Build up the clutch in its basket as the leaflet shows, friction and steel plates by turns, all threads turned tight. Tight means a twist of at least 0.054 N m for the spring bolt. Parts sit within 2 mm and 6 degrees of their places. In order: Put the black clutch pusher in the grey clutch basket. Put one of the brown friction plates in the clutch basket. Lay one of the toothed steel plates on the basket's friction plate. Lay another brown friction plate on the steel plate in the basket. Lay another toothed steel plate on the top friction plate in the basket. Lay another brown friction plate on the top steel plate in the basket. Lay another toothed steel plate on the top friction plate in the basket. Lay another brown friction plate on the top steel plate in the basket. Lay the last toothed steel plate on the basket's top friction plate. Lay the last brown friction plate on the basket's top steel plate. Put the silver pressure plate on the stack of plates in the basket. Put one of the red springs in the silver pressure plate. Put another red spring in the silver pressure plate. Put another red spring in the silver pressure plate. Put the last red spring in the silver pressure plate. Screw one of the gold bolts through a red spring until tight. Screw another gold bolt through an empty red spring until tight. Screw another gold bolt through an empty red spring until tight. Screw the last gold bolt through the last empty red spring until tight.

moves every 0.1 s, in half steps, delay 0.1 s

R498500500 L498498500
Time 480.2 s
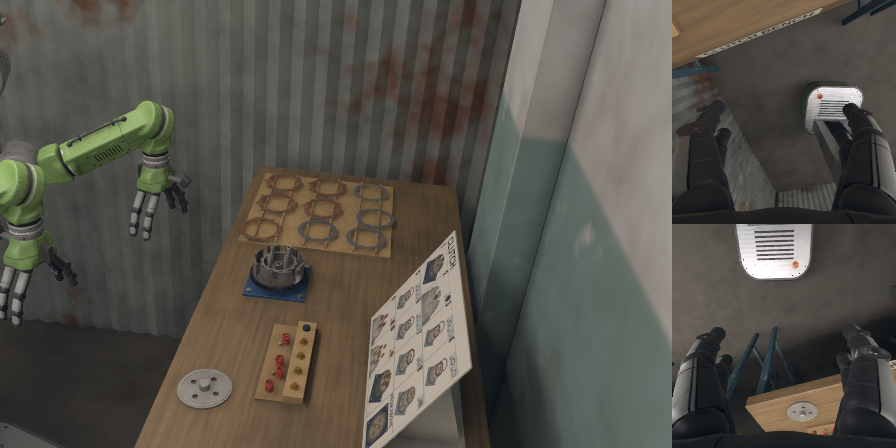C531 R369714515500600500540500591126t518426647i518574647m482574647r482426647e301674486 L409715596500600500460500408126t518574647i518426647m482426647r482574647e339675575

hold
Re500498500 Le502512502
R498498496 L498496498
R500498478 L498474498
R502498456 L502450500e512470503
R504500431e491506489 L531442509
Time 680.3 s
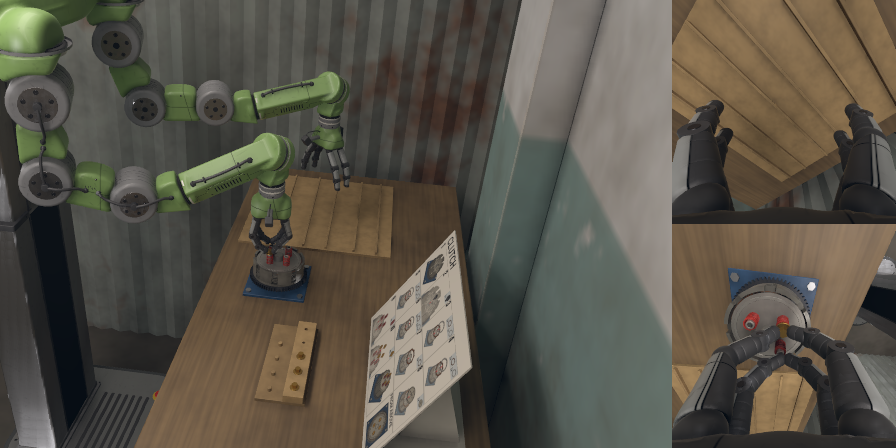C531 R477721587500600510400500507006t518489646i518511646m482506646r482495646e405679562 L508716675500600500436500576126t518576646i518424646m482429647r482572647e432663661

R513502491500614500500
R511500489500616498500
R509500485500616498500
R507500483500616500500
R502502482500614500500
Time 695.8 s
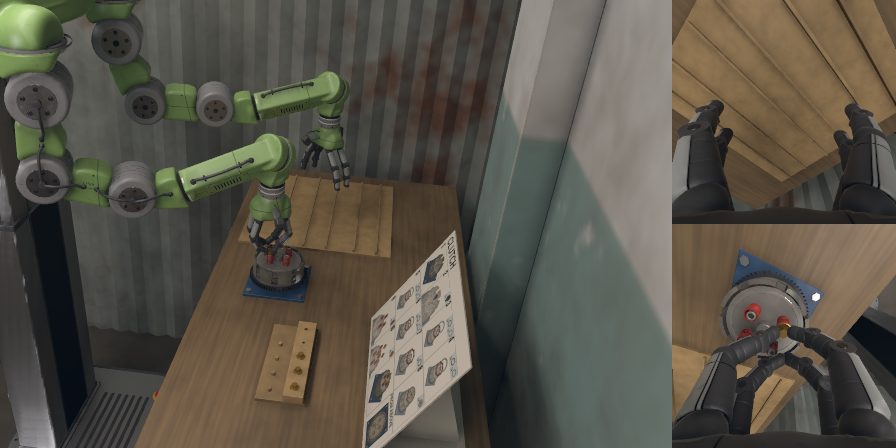C531 R476721586498600509403500475006t519489646i518511645m482507646r482495646e404676561 L508716675500600500436500576126t518576646i518424646m482429647r482572647e432664661

R514500497500614500500
R513500493500616498500
R511500491500616498500
R509500487500614500500
R507500485500614500500
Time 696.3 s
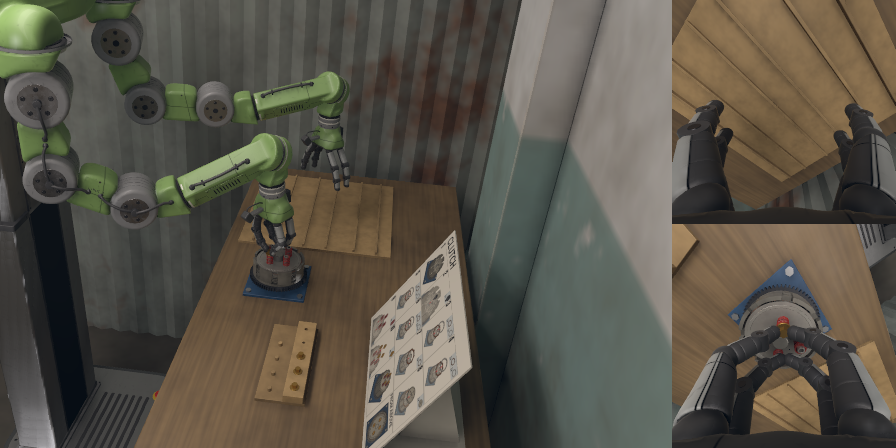C531 R480721585507600506431500572006t519489646i518511645m482507646r482495646e405683562 L508716675500600500436500576126t518576646i518424646m482429647r482572647e432664661

R505500484500616500500
R500500482500616498500
R498500482500616498500
R494500482500614500500
R491500485500614500500
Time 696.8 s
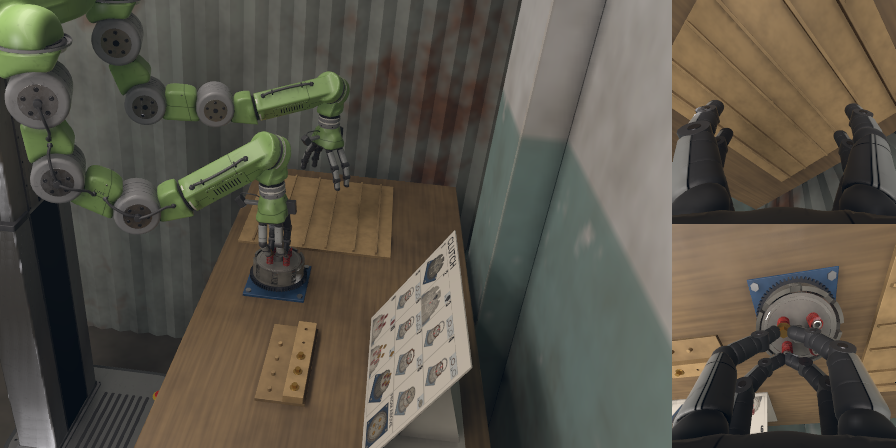C531 R481721581509600497530500595006t519489646i518511645m482507646r482495646e406687563 L508716675500600500436500576126t518576646i518424646m482429647r482572647e432664661

R489500487500616500500
R487500487500616500500
R485500491500614500500
R485500493500600500500
R488500495500578500500
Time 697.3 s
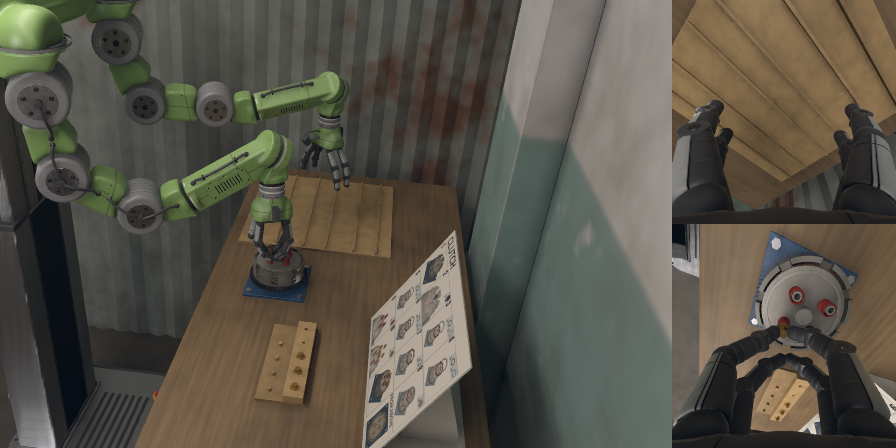C531 R478722578502600491598500521006t519489646i518511645m482507646r482495646e407687563 L508716675500600500436500576126t518576646i518424646m482429647r482572647e432664661

R490500497500552500500
Re492456499
Re494462499
R498500498500500500500
hold
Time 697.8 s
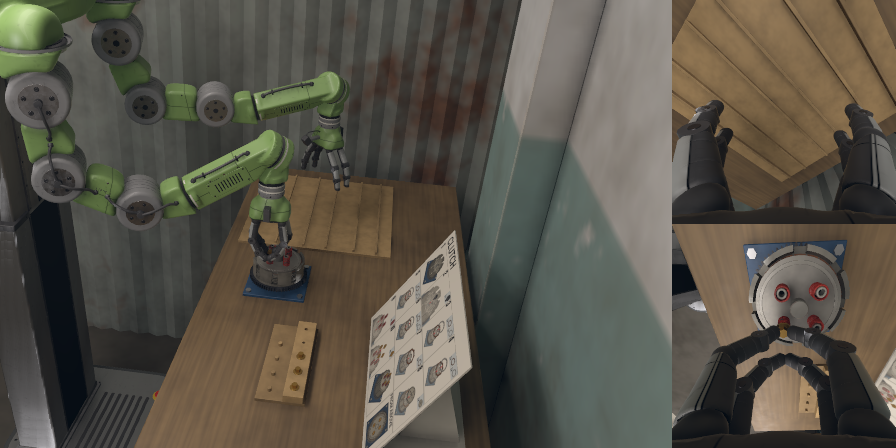C531 R476722578499600491599500490006t519489646i518511645m482507646r482495646e407685563 L508716675500600500436500576126t518576646i518424646m482429647r482572647e432664661

hold
R500500498500488502500t500504498i500494498m500494497r500506497
R502500498500476502500t500499500i500499500m500499500r500501500
R504498498500452500500i500501500m500501500r500499500
R506498499500426500500t500499500i500502500m500501500r500498500
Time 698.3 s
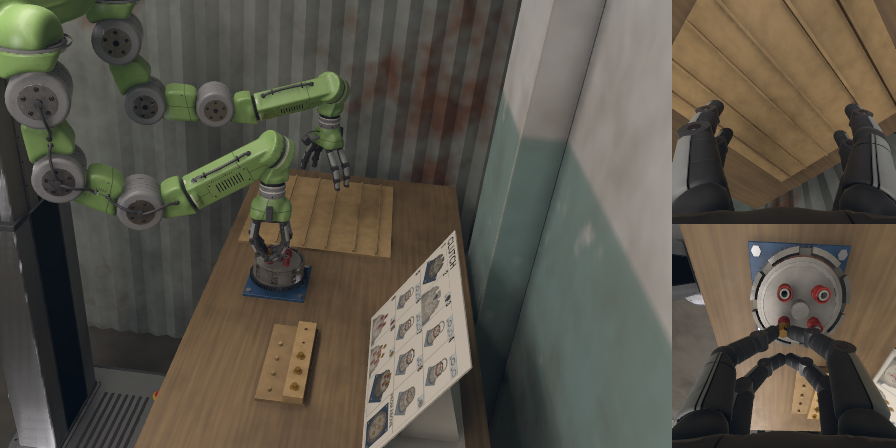C531 R477722578500600491600500501008t519488646i518511645m482508646r482495647e407685563 L508716675500600500436500576126t518576646i518424646m482429647r482572647e432664661

R510498503500404500500t500498500i500503500m500502500r500498500
R510498505500390498500t500497500i500503500m500503500r500497500
R509498507500384498500
R507498511500384500500i500501500m500505500r500495500
R505498514500384500500i500499500r500493500
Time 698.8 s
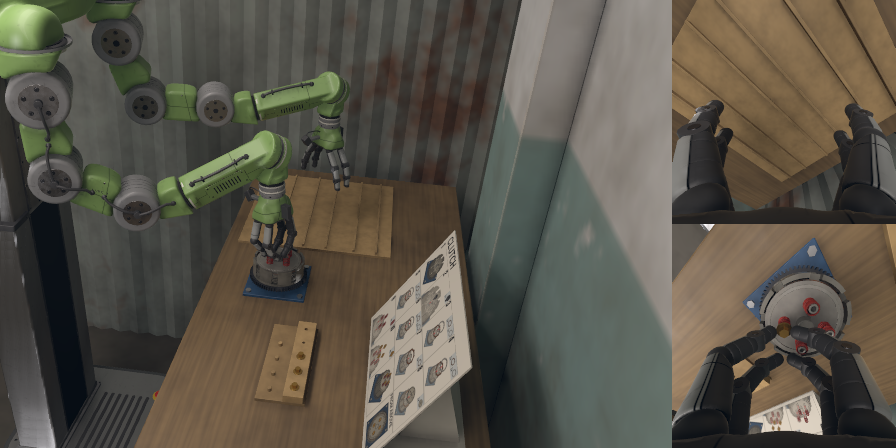C531 R480721580508600494557500582015t519485646i518515646m482511646r482491647e405685563 L508716675500600500436500576126t518576646i518424646m482429647r482572647e432664661

R503498514500384500500m500504500
R499498514502384500500i500500501
R495498514502384500500
R491498511500382500500
R489498511500382498500
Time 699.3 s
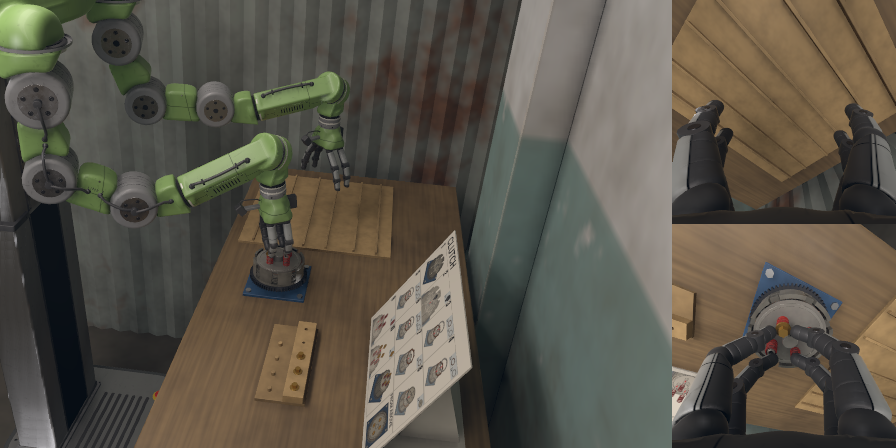C531 R481721584508600504455500589015t519484646i518515647m482515646r482485647e404683562 L508716675500600500436500576126t518576646i518424646m482429647r482572647e432664661

R485498509500384500500
R482498506500384500500
R482498502502384500500
R482500500502384500500
R484500497500382500500
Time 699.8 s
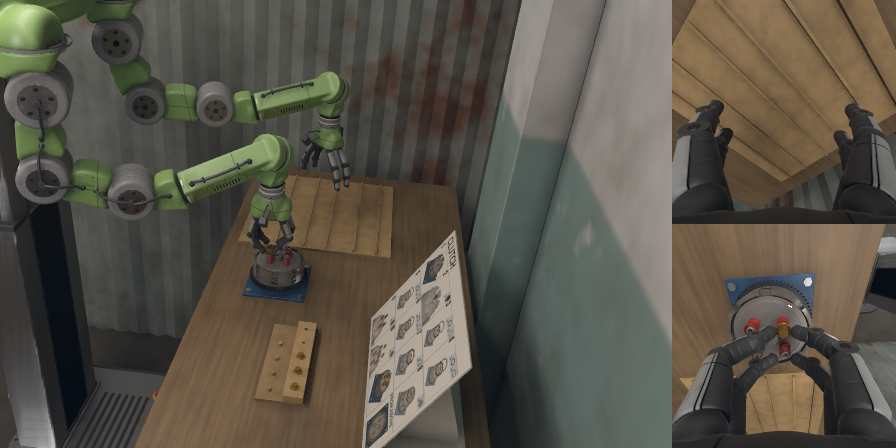C531 R477721587500600510400500502015t519484646i518515647m482515646r482485647e404678561 L508716675500600500436500576126t518576646i518424646m482429647r482572647e432664661

R483502493500386500500
R485500493500406500500
R489498493500432500500
R494498497500464500500
Re496456498
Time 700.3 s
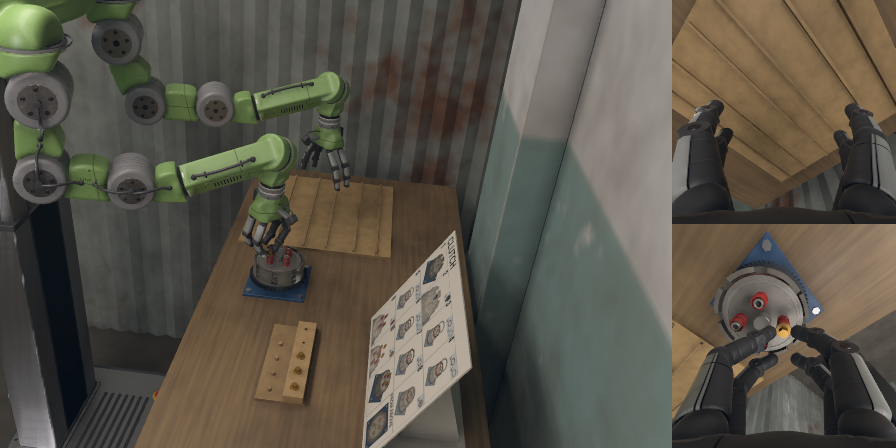C531 R474722585493600506431500427015t519484646i518515647m482515646r482485647e404671561 L508716675500600500436500576126t518576646i518424646m482429647r482572647e432664661

R498498498
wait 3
Rt500504500i500495500m500496500r500505500
hold
Ri500495500m500496500r500505500
Rt500499500i500500499m500495500r500505500
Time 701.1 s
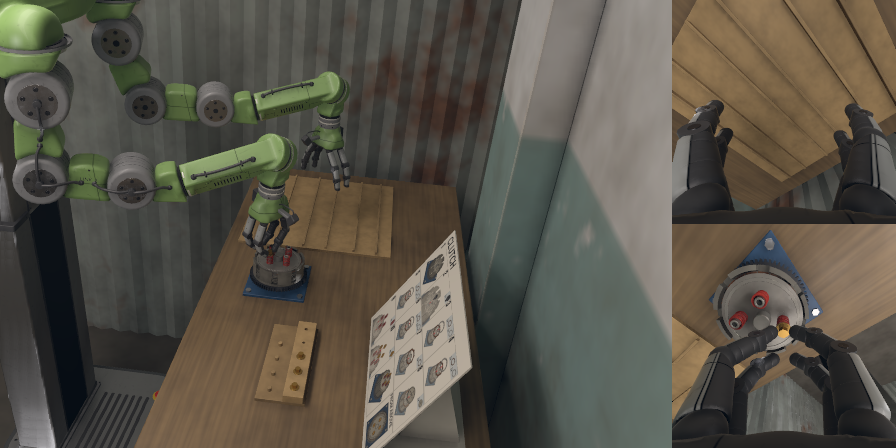C531 R474722585492600506433500426010t519487646i518513647m482513646r482488647e404671562 L508716675500600500436500576126t518576646i518424646m482429647r482572647e432664661

R498500498i500500499r500505500
Rm500495500r500505500
Rm500495500r500504500
Ri500499500m500499500r500502499
Rt500506498i500491497m500493496r500508496
Rm500493496
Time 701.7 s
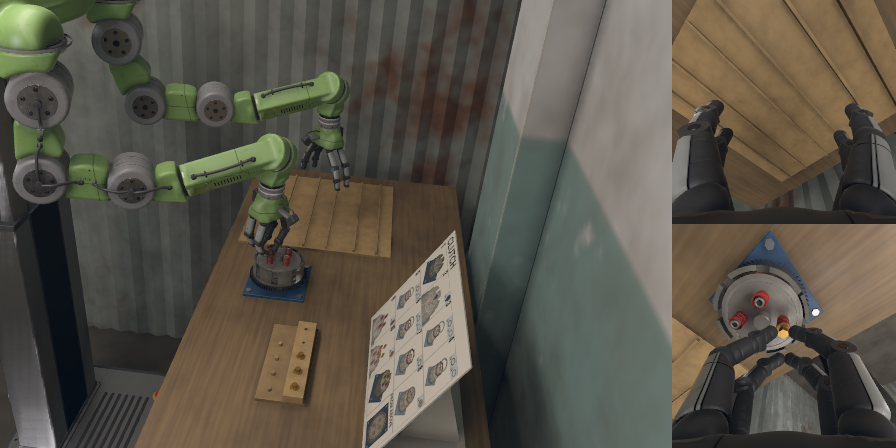C531 R474722585492600506433500426011t519486646i518513646m482508647r482494647e404671562 L508716675500600500436500576126t518576646i518424646m482429647r482572647e432664661

R498500500500508500500m500492496r500508496
R500500502500526500500t500505498i500492497m500492496r500509496
R504500504500554500500t500506498i500491497m500490496r500510496
R508500505502584498500t500507497i500489496m500489495r500512495
R512500503500604498500t500508497i500488495m500488494r500513494
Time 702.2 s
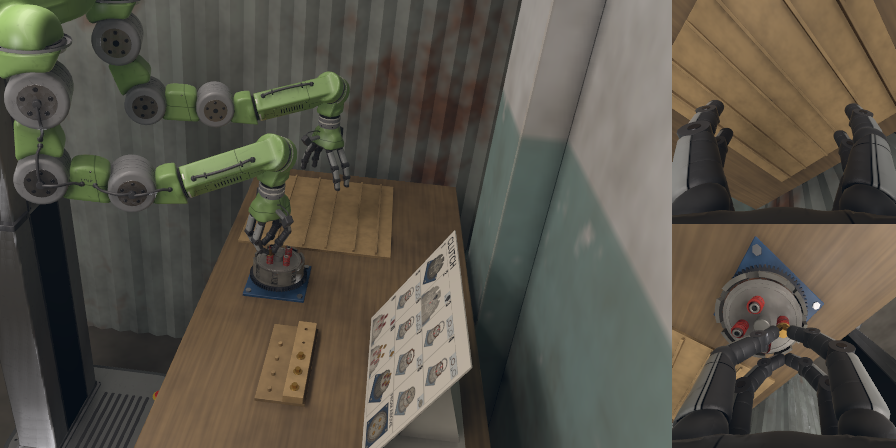C531 R475722586495600508414499448006t519489646i518511646m482507646r482495646e404672562 L508716675500600500436500576126t518576646i518424646m482429647r482572647e432664661

R512500501500612500500i500486494m500486494r500514493
R514500499500612500500t500509496i500485493m500485493r500515492
R514500495500610498500t500510495i500484492m500484492r500516491
R513500491500610498500t500511495i500482492m500482491r500518491
R511500489500610498500t500512495i500481491m500481490r500519490
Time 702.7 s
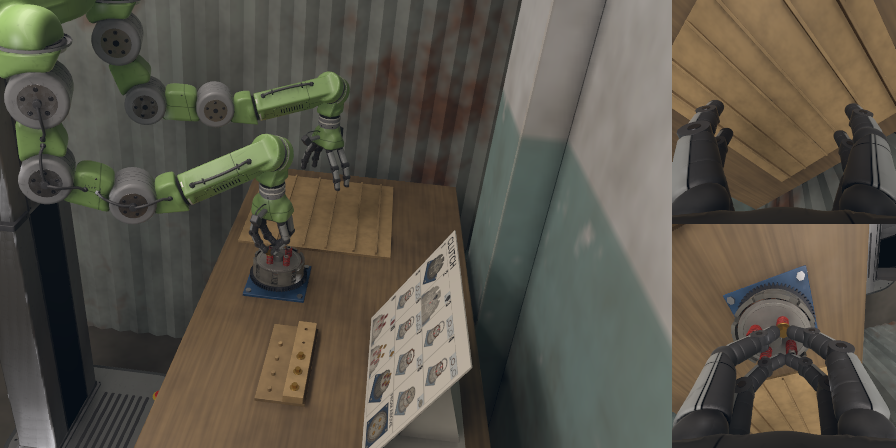C531 R479722586504600508411500546006t519489645i518511646m482506646r482496646e404680562 L508716675500600500436500576126t518576646i518424646m482429647r482572647e432664661

R509500487500612500500t500513494i500480490m500480489r500520489
R507500485500612500500i500479489m500479489r500521488
R503500484500612498500t500514493i500477488m500478487r500522487
R500500482500610498500t500515493i500476488m500477487r500523487
R496500482500610500500t500516492i500475487m500476486r500525486
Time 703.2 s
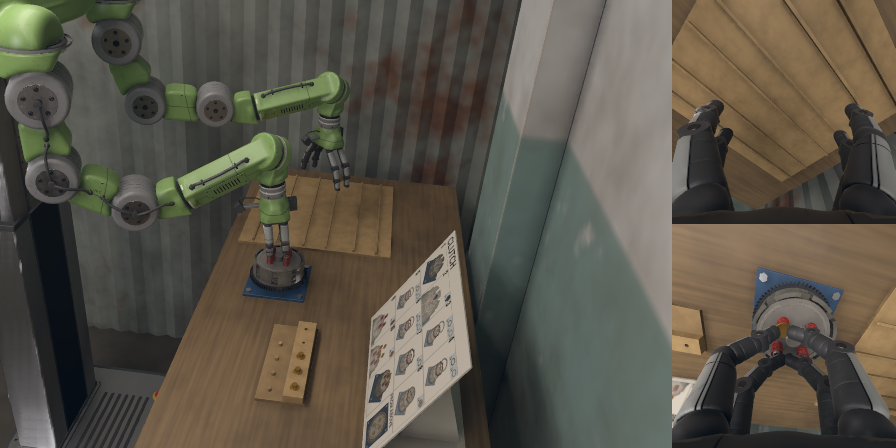C531 R481722583510600501494500600005t519489645i518511646m482506646r482496646e405685562 L508716675500600500436500576126t518576646i518424646m482429647r482572647e432664661

R492500483500610500500t499517492i500474486m500475486r500526485
R491500485498610500500t499517491i500473484m500473484r500527483
R489500487498612500500t500518490i500471483m500472483r500528482e508496503
R487500489500612500500
R485500491500610500500
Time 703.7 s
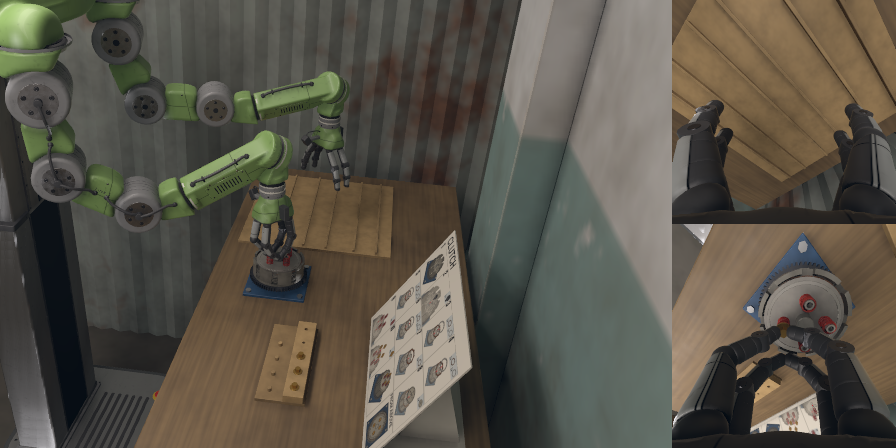C531 R479722579506600492582500557005t519490645i518511646m482506646r482496646e406686563 L508716675500600500435500576126t518576646i518424646m482429647r482572647e432664661

R485500493500594500500
R490500495498564500500
R492500497498540502500
R494500497500526502500
R496500496500516500500
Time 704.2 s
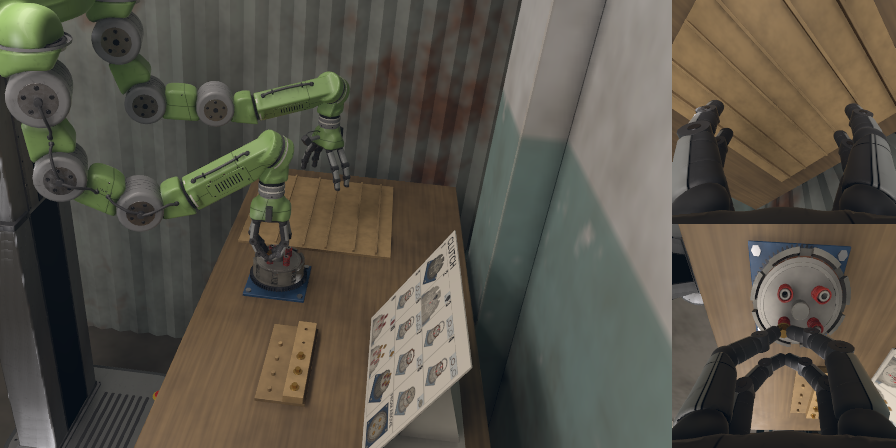C531 R477722578500600490600500496005t518490645i518510646m482506646r482496646e407686563 L508716675500600500436500576126t518576646i518424646m482429647r482572647e432664661

Re496464498
hold
R498500498500500502500
hold
hold
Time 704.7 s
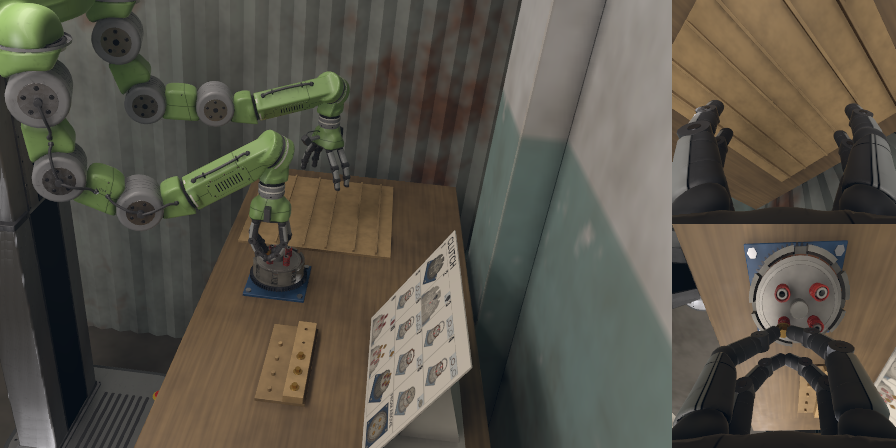C531 R476722578499600490600500491005t518489645i518510646m482506646r482496646e407685563 L508716675500600500436500576126t518576646i518424646m482429647r482572647e432664661

Rt500510495i500485493m500485492r500515492
Rt500501500i500499500m500499500r500501500
Rt500499500i500501500m500501500r500499500
Rt500499500i500502500m500501500r500499500
Rt500498499i500502500m500501499r500499499
Rt500498499i500503500m500502499r500498499
Rt500493500i500507500m500508500r500490500
Rt500495501i500508501m500509501r500489501
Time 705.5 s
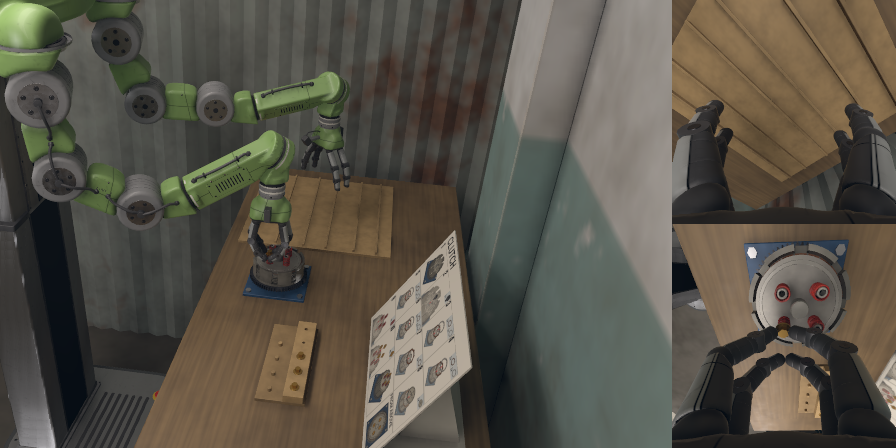C531 R476722578499600490600500491012t518486645i518513646m482509645r482493646e407685563 L508716675500600500436500576126t518576646i518424646m482429647r482572647e432664661

Rt500498501i500505501
Ri500501501
hold
hold
Ri500499500
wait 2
R498496498
hold
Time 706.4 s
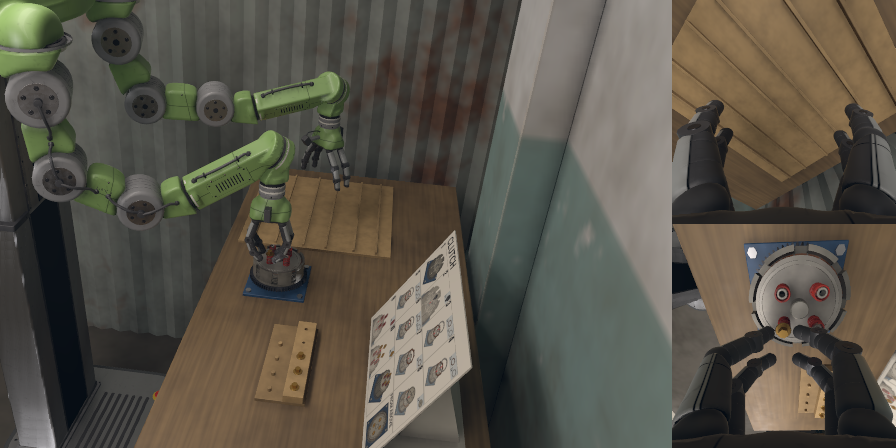C531 R476722578499600490600500491020t518482646i518518647m482517647r482482647e407685563 L508716675500600500436500576126t518576646i518424646m482429647r482572647e432664661

hold
hold
R499480492500494500500
R504464482500484500500
R513472465502464500500
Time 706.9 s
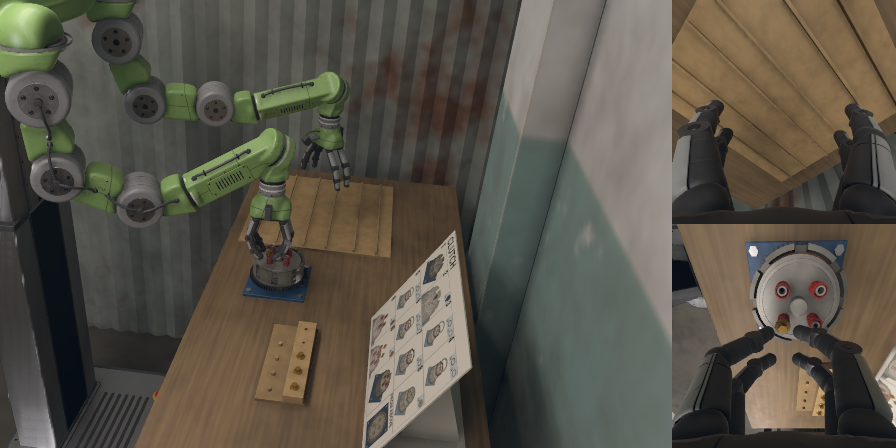C531 R477719577499600490600500494020t518482646i518518647m482517647r482482647e407683563 L508716675500600500436500576126t518576646i518424646m482429647r482572647e432664661

R520492450502448500500
R525504442502438500500
R527510441502434500500
R527510441502432500500
R525512442502432500500
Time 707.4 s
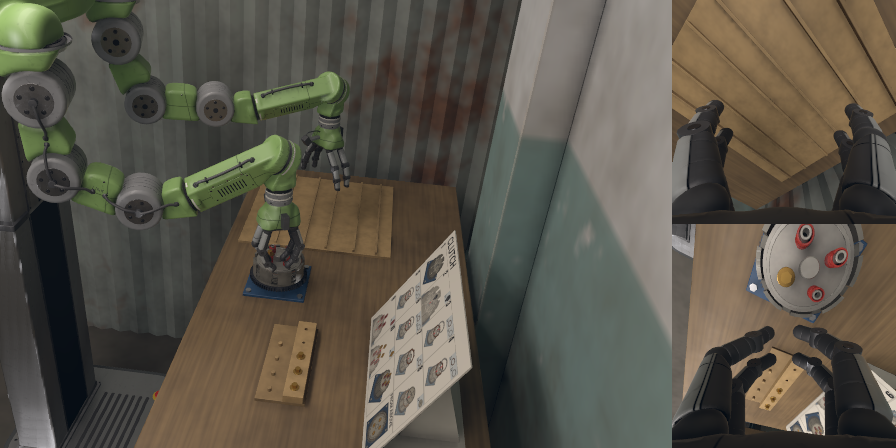C531 R484719564503600493590500544020t518482646i518518647m482517647r482482647e409681558 L508716675500600500436500576126t518576646i518424646m482429647r482572647e432664661

R525510444502434500500
R523510444502434502500
R523510446502432502500
R523510446500434500500
R521512446500434500500
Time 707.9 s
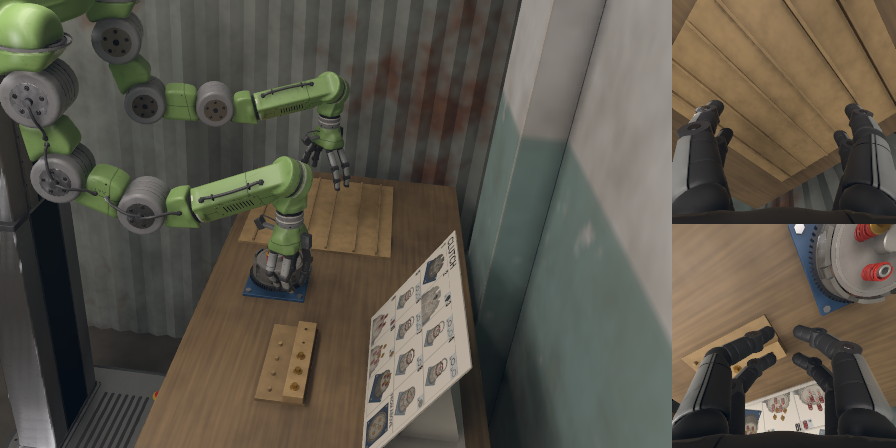C531 R491722549504600498546500589020t518482646i518518647m482517647r482482647e413680552 L508716675500600500436500576126t518576646i518424646m482429647r482572647e432664661

R520512448500432502500
R518510448500432502500
R518510448500432500500
R516510448500432500500
R516510448498434500500
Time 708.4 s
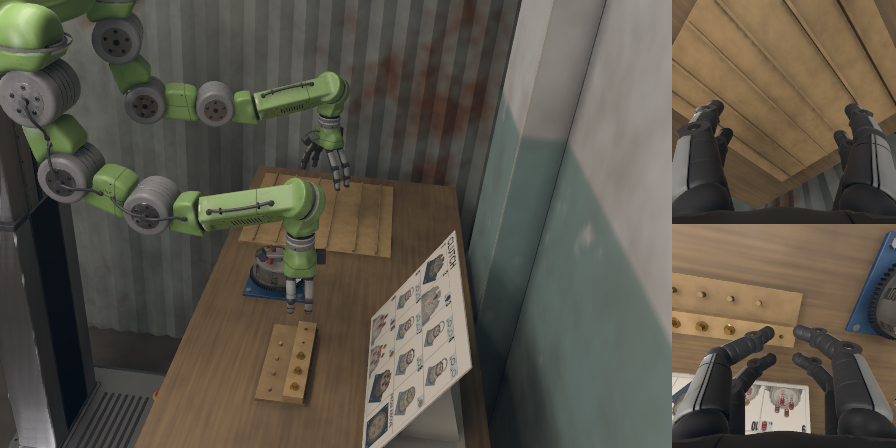C531 R497725536503600501485500599020t518482646i518518647m482517647r482482647e419676546 L508716675500600500436500576126t518576646i518424646m482429647r482572647e432664661

R514510449498434500500
R514510449498434502500
R510510451498438502500
R508508455498444500500
R505510463498454498500
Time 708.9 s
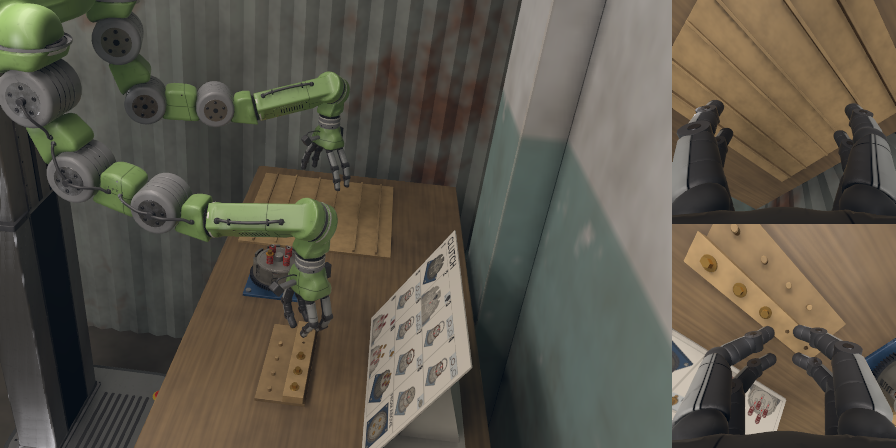C531 R501729522500600501432499574020t518482646i518518647m482517647r482482647e425670539 L508716675500600500436500576126t518576646i518424646m482429647r482572647e432664661

R504510476500468498500
R499514486500482500500
R498512496
R498508500
R498504500
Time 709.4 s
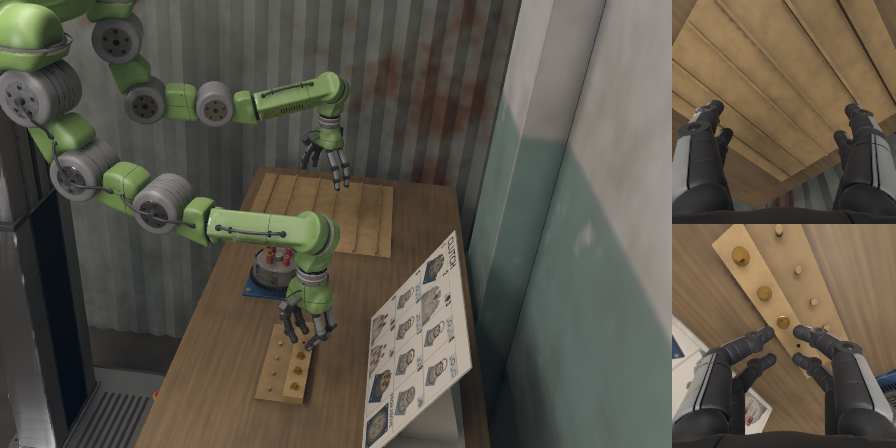C531 R502732518500600501418499558020t518482646i518518647m482517647r482482647e427669537 L508716675500600500436500576126t518576646i518424646m482429647r482572647e432664661

hold
hold
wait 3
R498498502
hold
hold
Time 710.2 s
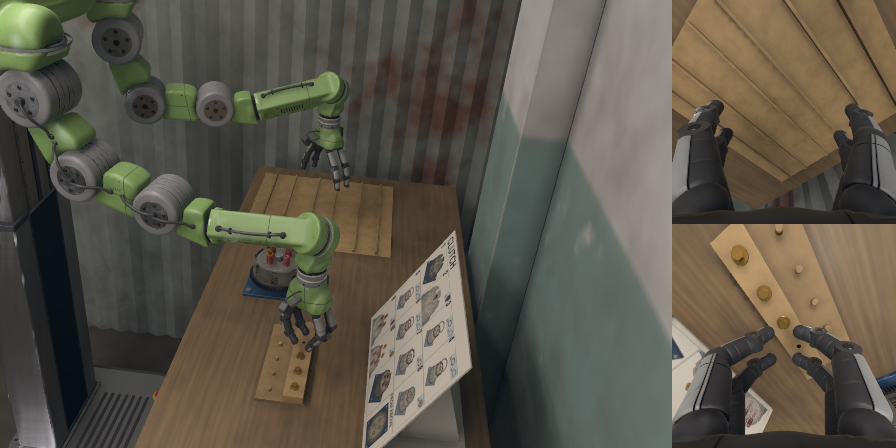C531 R502733518500600500419500558020t518482646i518518647m482517647r482482647e427669537 L508716675500600500436500576126t518576646i518424646m482429647r482572647e432664661

Re502468502
Re502468502
hold
R496498500
R496500500
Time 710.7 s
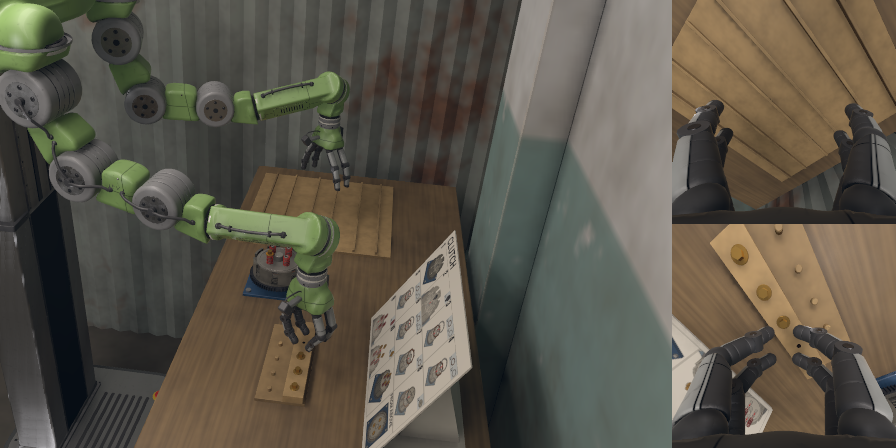C531 R502733518500600500419500558020t518482646i518518647m482517647r482482647e427666537 L508716675500600500436500576126t518576646i518424646m482429647r482572647e432664661

R496512500
R496526498
R498526498
R498520500
R496512500
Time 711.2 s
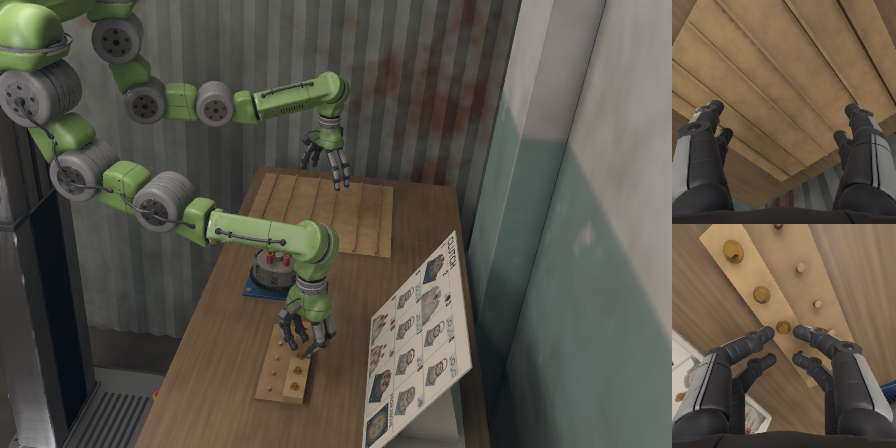C531 R502737518500600500419500558020t518482646i518518647m482517647r482482647e427668537 L508716675500600500436500576126t518576646i518424646m482429647r482572647e432664661

R496506500
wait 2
R498500500
hold
Rt500502500i500497500m500497500r500503500
Rt500504500i500495500m500495500r500506500
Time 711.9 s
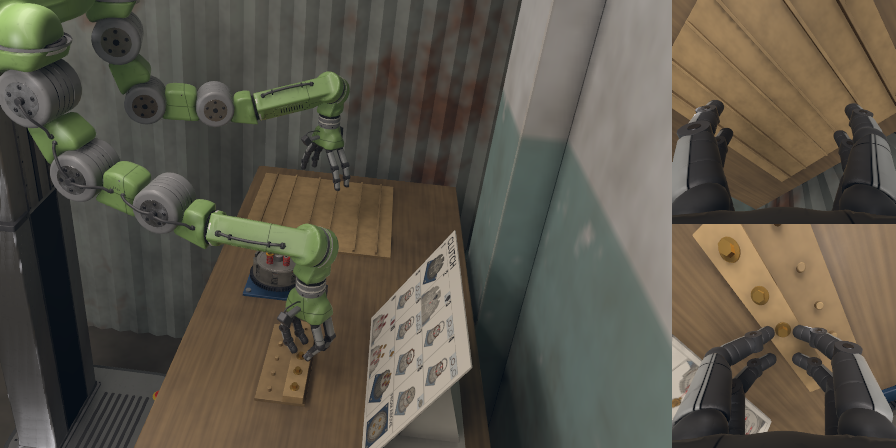C531 R502739518500600500419500558020t518482646i518518647m482517647r482482647e427668537 L508716675500600500436500576126t518576646i518424646m482429647r482572647e432664661

Rt500504500
Rt500504500i500495500m500495500r500506500
Rt500504500i500495500m500495500r500506500
Rt500504500i500494500m500495500r500506500
Rt500499500i500494499m500495500r500506499
